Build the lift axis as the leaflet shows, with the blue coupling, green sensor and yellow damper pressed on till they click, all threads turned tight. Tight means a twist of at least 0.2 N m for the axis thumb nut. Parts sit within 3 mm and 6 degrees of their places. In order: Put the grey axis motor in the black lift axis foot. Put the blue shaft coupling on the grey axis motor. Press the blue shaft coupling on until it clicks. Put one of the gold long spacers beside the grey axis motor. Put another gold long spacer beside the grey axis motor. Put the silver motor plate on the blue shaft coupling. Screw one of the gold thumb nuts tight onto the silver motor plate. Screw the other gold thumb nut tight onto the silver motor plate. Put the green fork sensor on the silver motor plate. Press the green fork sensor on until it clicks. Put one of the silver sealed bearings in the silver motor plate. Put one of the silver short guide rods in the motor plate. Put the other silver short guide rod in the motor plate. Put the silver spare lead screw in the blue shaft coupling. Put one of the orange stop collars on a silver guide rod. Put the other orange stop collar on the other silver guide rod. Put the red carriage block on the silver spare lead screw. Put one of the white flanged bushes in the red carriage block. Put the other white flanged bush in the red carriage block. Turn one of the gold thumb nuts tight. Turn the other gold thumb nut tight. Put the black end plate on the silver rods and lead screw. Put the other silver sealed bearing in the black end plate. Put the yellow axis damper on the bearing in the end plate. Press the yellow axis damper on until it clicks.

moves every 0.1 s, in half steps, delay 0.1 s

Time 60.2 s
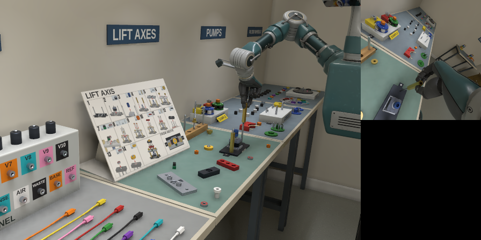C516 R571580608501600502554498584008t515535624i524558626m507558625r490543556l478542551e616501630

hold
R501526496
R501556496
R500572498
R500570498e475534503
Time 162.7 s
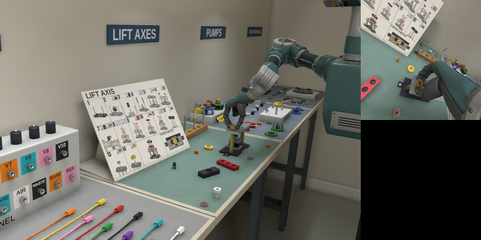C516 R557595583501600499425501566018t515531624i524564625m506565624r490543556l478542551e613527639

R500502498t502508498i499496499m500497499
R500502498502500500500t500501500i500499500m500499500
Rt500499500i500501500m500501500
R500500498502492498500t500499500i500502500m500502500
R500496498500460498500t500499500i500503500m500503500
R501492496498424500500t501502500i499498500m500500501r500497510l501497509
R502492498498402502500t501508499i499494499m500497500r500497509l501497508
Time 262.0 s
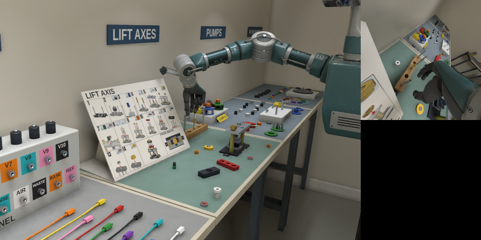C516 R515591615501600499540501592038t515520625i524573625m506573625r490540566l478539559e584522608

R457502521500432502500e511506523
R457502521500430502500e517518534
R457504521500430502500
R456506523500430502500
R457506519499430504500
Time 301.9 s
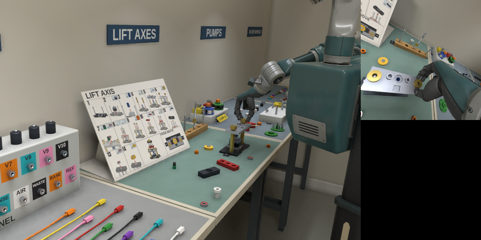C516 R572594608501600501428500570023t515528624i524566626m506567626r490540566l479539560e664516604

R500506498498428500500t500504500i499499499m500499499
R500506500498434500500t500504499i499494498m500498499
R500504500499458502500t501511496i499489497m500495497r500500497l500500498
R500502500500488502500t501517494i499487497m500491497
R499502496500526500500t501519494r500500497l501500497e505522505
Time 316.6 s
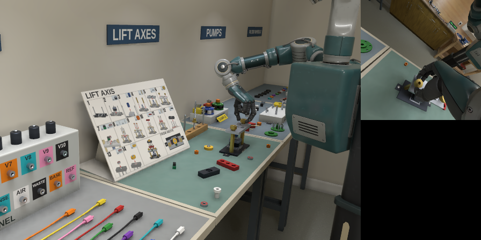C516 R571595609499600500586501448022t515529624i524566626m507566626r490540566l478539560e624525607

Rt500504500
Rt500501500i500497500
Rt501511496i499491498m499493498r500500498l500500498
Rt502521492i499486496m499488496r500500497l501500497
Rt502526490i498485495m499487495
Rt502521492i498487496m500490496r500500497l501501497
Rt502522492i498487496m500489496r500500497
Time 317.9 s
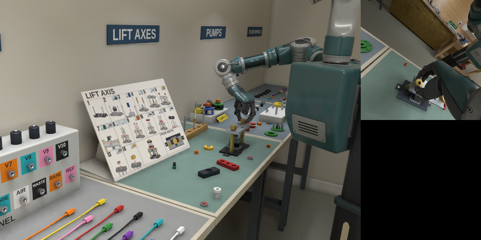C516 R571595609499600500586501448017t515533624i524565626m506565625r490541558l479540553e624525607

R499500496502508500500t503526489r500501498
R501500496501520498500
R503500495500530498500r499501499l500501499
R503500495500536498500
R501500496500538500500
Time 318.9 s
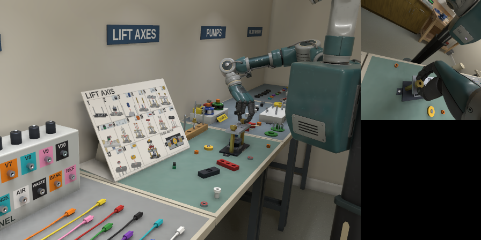C516 R572596610500600501552500415016t508533623i525562625m507566625r490543556l478542551e629527609

R496498493498540500500t516527489
R501498496500538500500i497487495m500489495e525498502
R501498498500528500500
R503498497500514500500t516527489i497485495m500492497
hold
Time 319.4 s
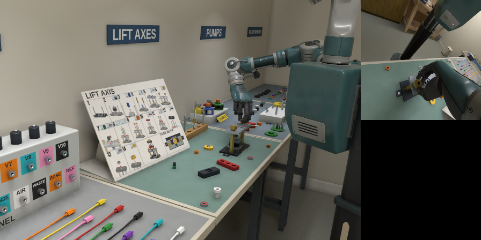C516 R571596609500600500526500403014t510534623i524565625m506561623r490543556l478542551e634526609

hold
R501498498i497483494m500496498 B500500500
hold
Rt516527488
hold
Rt512521492i497487495m500498499
Rt504507498i499495499m500499500
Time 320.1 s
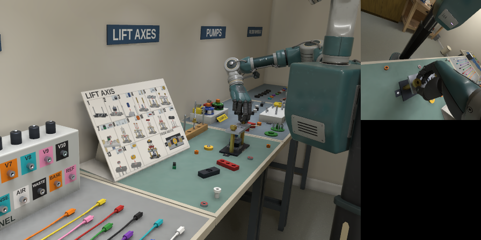C516 R570596609500600500525500403013t512534623i524565625m506559622r490543556l478542551e634527609

Rt499499500i499500500m500501500
Rt500498500i500501500m500501500
R503500497t501498500i500502500m500502500
Rt501499500i500502500m500503500
Rt502494500i500505500m500507501r500499501l500499501
Rt504492501i500503500m500511502r500498504
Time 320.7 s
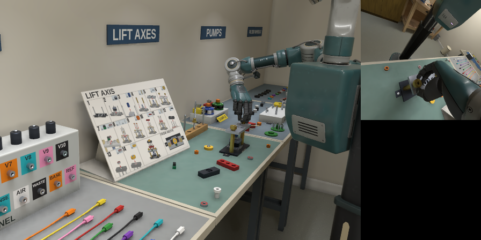C516 R571596609500600500525500403019t510530624i524568626m506561623r490543556l478542551e635527609

Rt505492501m500508502l501498505
Rt503497501m500503502r500499507l501499504
Rl501498504
Rt500501500r500500504l501499503
Rr500500502
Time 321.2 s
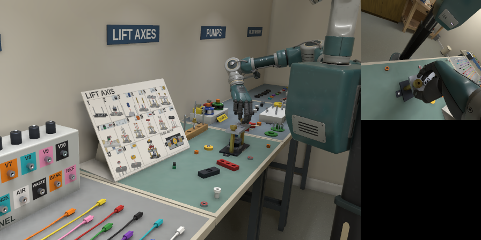C516 R571596609500600500525500403033t515523625i524571626m506570625r490540563l479539556e635527609

Rr500500502l500500502
hold
R500498498t500499500i499501500m501501500l500500501
R501490498l500500501
R503482497
R503474497
R501472498
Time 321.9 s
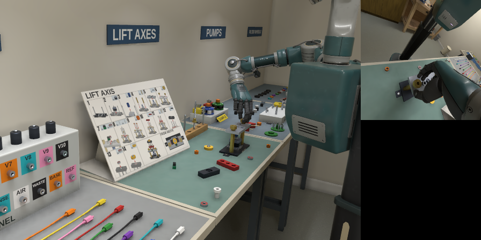C516 R571594609500600500525500403034t515522625i523572626m507571626r490540566l478539559e635526609

R500480498
hold
hold
hold
R501498496t500499500i500501500m500500499
Rt500492501i499510502m499491495
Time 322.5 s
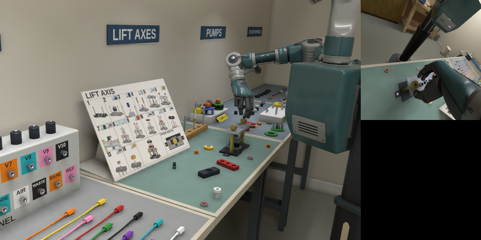C516 R571590609500600500525500403034t515522625i523572626m507571626r490540566l478539559e636524609

Rt500480501i496522501m498478478
Rt500471499i495529498m499473459
Rt500473497i494524496m501482460
Ri495513497m501494475
Rm500500488
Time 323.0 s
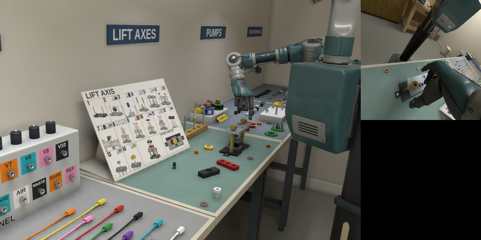C516 R571590609500600500525500403066t514492624i517603624m506543582r490540566l478539559e636524609

hold
hold
R494486493t501511502i500495502
R486472485500502502500t501517502i500490502
R470472468500504502500t500516501i500489501
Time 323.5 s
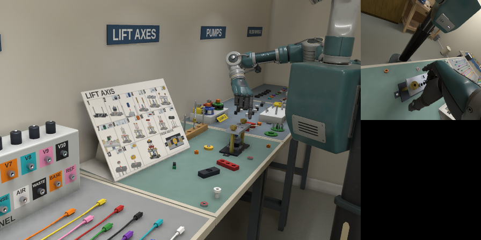C516 R571588608500600500525500403065t515493624i515603625m506543575r490540566l478539559e636524609

R453482452499504504500t500511500i500488500
R443498442499506504500t500510500i500490500
R442510440499506504500t500513500i500488500
R445518441499506504500t500513500i500488500
R445520443499506504500t500510500i500489500e459506493
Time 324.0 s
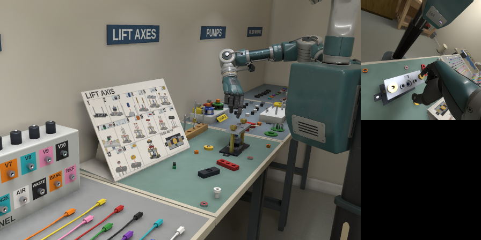C516 R558587596497600500521500402034t515514625i515583626m506543575r490540566l478539559e629523608

R445522443499506504500t500508500i500488500e457506492
R445522441499506504500t500500499i500497500m500500499
R445522441499506506500t501510498i501488498m501500498r500500498l501501499
R445524443499506506500t500502500i500496500m500501500r500499500l501500500
R445524443499506506500i500496500
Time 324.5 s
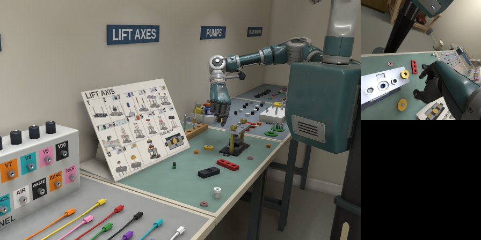C516 R544593582493600499515500401015t516525624i516569625m506543573r490540565l479539559e618525606

R445522441499506504500t500502500i500497500r500500501
R447522441499506504500t501515496i502484496m500500497r500501498l500501498
R447522441499506506500t500503499i500497499m501500500r500501500l500501500
R447524443499506506500t500496501i499505501m500500501l500500501
R447522443501506506500t499492502m500500502r500500501
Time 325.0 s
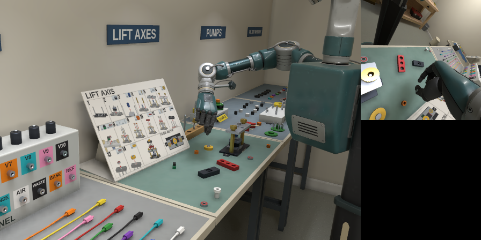C516 R529599568489599499510500401004t516533622i517560624m506544573r490541565l479539559e607529602

R445522441501506506500i499505501
R447522441499506504500
R447522441499506504500
R447522441499506506500
R447524441
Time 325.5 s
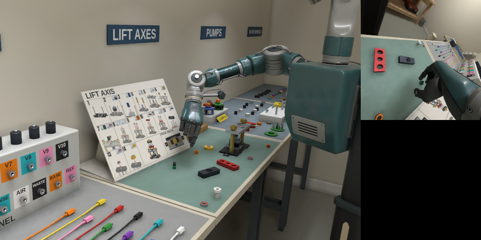C516 R515605553485599499505500400014t515526624i515567625m506544574r490541566l479539560e594533596

R449522442501504504500e455532466
R458518453e467542473
R469512464e477540481
R486506483e487524489
R496502493e496510499
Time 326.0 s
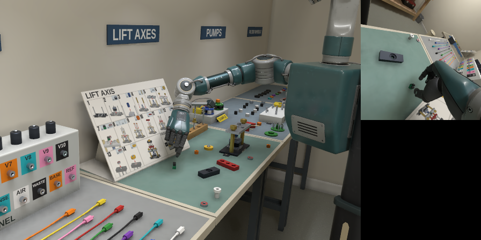C516 R504610542483599500503500400014t515526624i515568625m506544574r490541566l479539560e584541588

hold
hold
hold
hold
hold
R502498500
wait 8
R498522500
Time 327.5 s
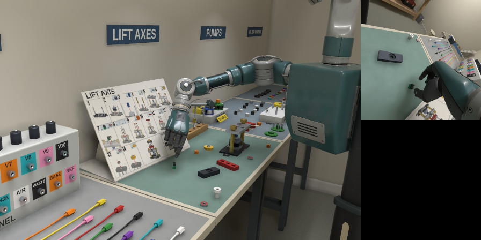C516 R504610542483599500503500400014t515526624i515568625m506544574r490541566l479539560e583542588

R494542501499498502500e497552495
R492548500e498568492
R494538499500500500500e498560490
R497526497e500540492
R500516498e499524494
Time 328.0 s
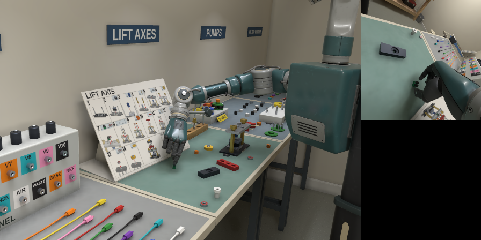C516 R502619542482598499503500400014t515526624i515568625m506544574r490541566l479539560e583554586

hold
hold
R501500498
Rt500504500i500496500
hold
Rt500504500i500496500
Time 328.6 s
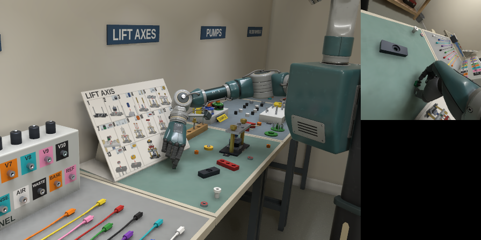C516 R502620542482598499503500400013t515527624i515567625m506544574r490541566l479539560e583555586

Rt500504500i500496500
Ri500496500
Rt500503500i500495500
Rt500503500i501495500
Rt499504500i500497500
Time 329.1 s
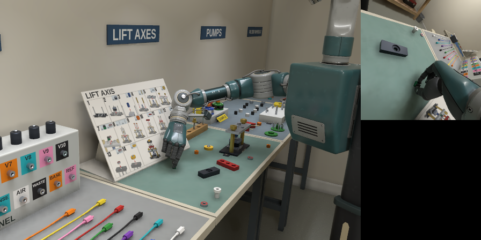C516 R502620542482598499503500400004t515532624i516561625m506544574r490541566l479539560e583555586

Rt500503499i500496499
Rt501510497i501490496m500500497r500500498l500500498
Rt502515494i503484493r500500497l501500497
Rt502516494m500500497
Rt502517494i503484494m500500497r500500497l501501497
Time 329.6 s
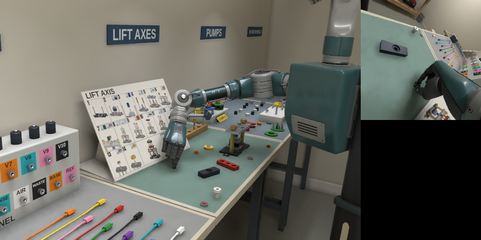C516 R502620542482598499503500400002t515534624i516558625m506544572r490540564l479539558e583555586

Rm500500497r500500497
Rm500500497l500500498
Rm500500497r500500497l500500498
hold
R501494498m500500497r500501497l500501498
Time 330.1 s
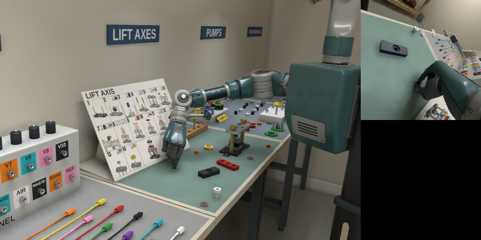C516 R502620542482598499503500400001t515534624i517558625m506544567r490540560l479540554e583555586

R501488498e500504500
R516480498500484500500t503516495m500500497r500501498l500501498e504514501
R546478495500458500500
R568476494500438500500
R575476494500430500500m500501499r499501499l500501499
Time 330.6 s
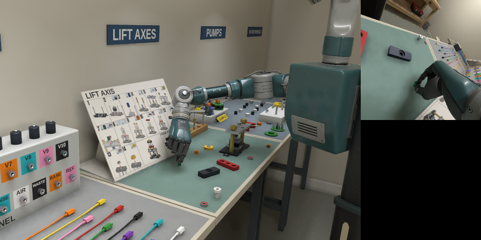C516 R508616542483598496521500402001t516534624i517558625m506544564r490541557l478541552e584557587

R575476494500428500500
R574478492500428500500
R574476492500430500500
R575476494500430498500
R575476496500428498500
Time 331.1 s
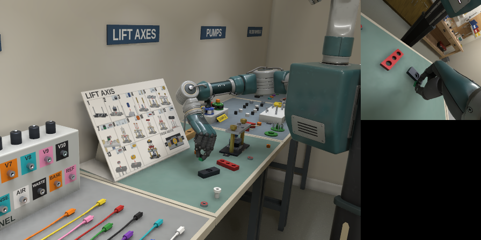C516 R527610540487598487574501433002t516534624i517558625m506545563r490542556l478542551e586553589

R574476500500428498500
R572474509502428500500
R570474518502430500500e507446511
R566472525500430500500e506426509
R560472535500430498500e509406504
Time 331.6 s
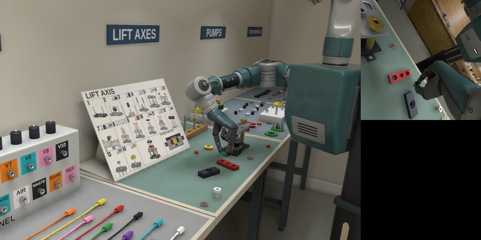C516 R545604542497598483599501490002t516534624i517558625m506545563r490542556l478542551e587546591

R554472544500428498500e515410504
R550474552501430498500e521414501
R541472558502430500500e525424502
R534476562500430500500e532428503
R526476564500430500500e537442507
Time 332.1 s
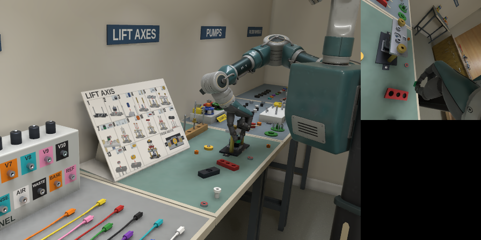C516 R558597555508598485586500551002t516534624i517558625m506545563r490542556l478542551e592523592

R520478567500430500500e545456514
R520478575502440500500
R521476587502458500500
R522478600500476500500e573460519
R524486605500490500500e572464515
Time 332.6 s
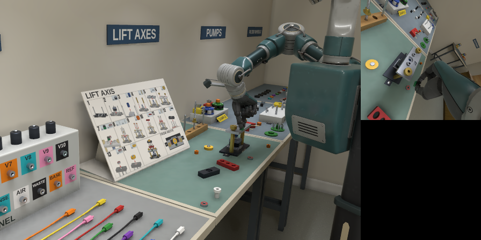C516 R564591576515598491551500586002t516534624i517558625m506545563r490542556l478542551e606513597

R520498592e557484515
R516516564
R507520535
R500514510
R500504498t504516494r500501499
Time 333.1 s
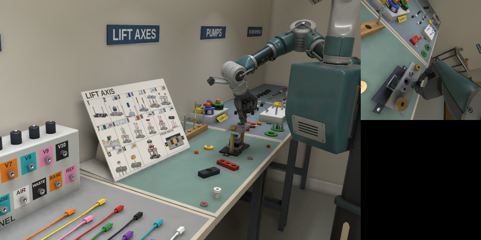C516 R568593595515598491549500587002t516534624i517558625m506545563r490542556l478542551e618509601

hold
hold
hold
Rt501516495
R497498497
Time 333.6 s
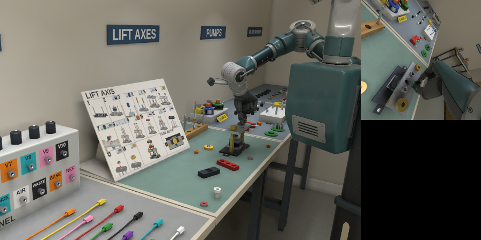C516 R569593594515598491549500587002t518535624i517558625m506545563r490543556l478542551e618510601

hold
hold
hold
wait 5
R497502497500500490500t500516494
R495504497497500478500
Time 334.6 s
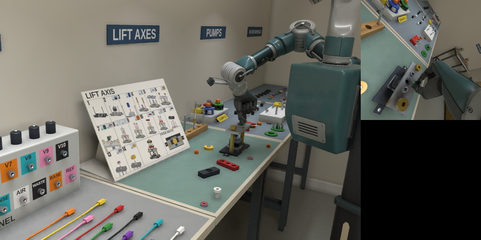C516 R568593594516598491549500587002t517535624i517558625m506545563r490543556l478542551e618510601

R493508496495498472500
R493508496496498474500
R497508497498500484500
R500508498
R501508498
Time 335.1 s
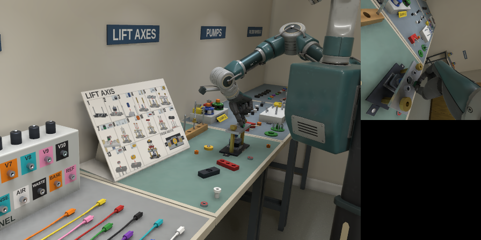C516 R568595594534593488548493587002t516535624i517558625m506545563r490543556l478542551e609513599

R500506498
R500506498
hold
hold
hold
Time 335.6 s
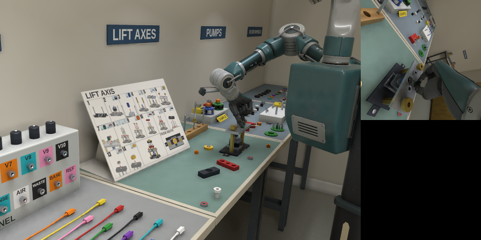C516 R568596594534594489548493587002t516535624i517558625m506545563r490543556l478542551e608513599

R501500496
R502498493
hold
R502500491500498500500
R502500489500494498500
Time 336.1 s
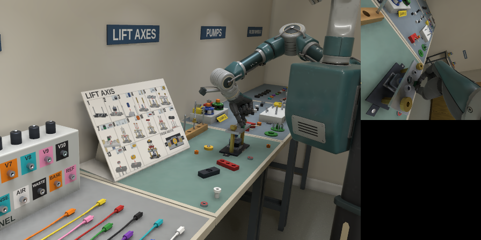C516 R568596594533594489548493587002t516535624i517558625m506545563r490543556l478542551e609513599

R500500492500492498500
R501502494498504499500
R501502496494518499500
R499504496489506497500
R497504497486486493500
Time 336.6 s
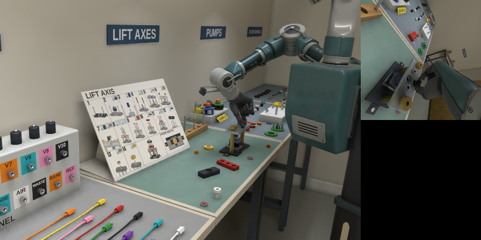C516 R568596593534593485552495585001t516535624i516559625m506545563r490543556l478542551e609514599

R497504497488488495500
R498506499491502498500
hold
R500506498
hold
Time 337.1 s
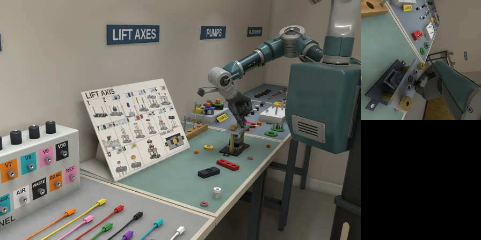C516 R568596594537590480548500588001t517535624i516559625m506545563r490543556l478542551e609515600

hold
hold
R501502496
R503500495500502498500
R502500493500514498500e492490494
R502502493498522499500e489484488
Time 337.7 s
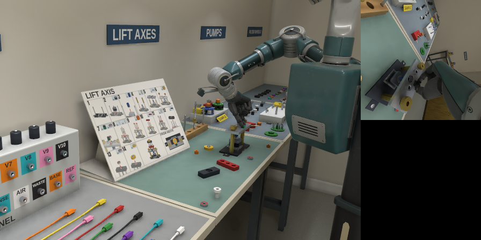C516 R568596594538590480548500588001t517535624i516559625m506545563r490543556l478542551e609515600

R501502494494506499500
R499504494489484497500
R498504492489470498500t501514495
R498504492494470499500
R499504494493492498500
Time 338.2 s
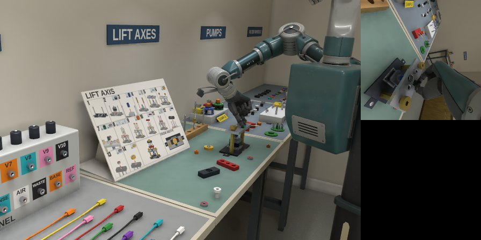C516 R568596594540588476546503589001t517536624i516559625m506545563r490543556l478542551e608513598

R499506496491514496500
R499506496498518500500
R502504493509508504500
R502504491514502505500
R501504494511500503500
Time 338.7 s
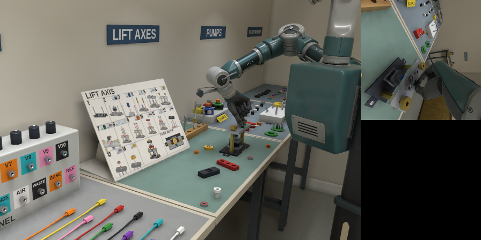C516 R568596594540588475548504588001t517535624i516559625m506545563r490543556l478542551e608513599

R499506496505500503500e503508505
hold
hold
hold
R502502493
